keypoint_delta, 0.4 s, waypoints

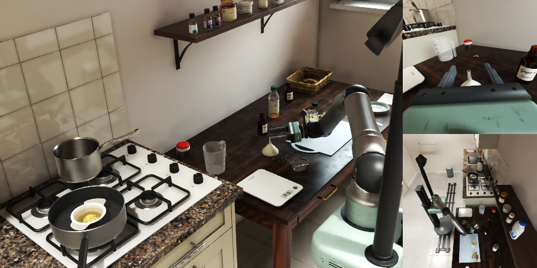R 251 984 1819, -99 12 7, 7 0 100, 65. Base. Camera 1071, -3 47 88, 100 7 0

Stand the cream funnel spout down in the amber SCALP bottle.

R495514498503501539498501463 B500500500
